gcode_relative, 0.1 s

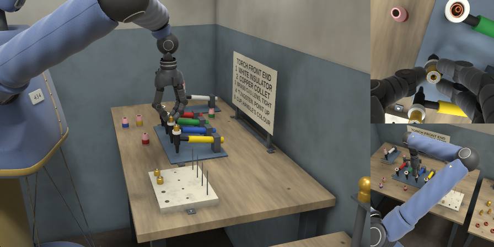R 607 43 138, -1 -1 -100, 84 55 -1, 12, tips 0 -19 177, 15 15 177, -15 16 178. Base. Camera 731 -1221 611, -5 93 -37, 100 4 -2

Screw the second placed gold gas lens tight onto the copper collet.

G91 G1 X0.1 Y-0.6 Z-0.5 A-0.2 B0.4 C10.2 S23.5
M100 (thumb) 0.0 -6.0 1.1
M100 (index) 0.0 5.9 1.0
M100 (middle) 0.0 5.8 0.7
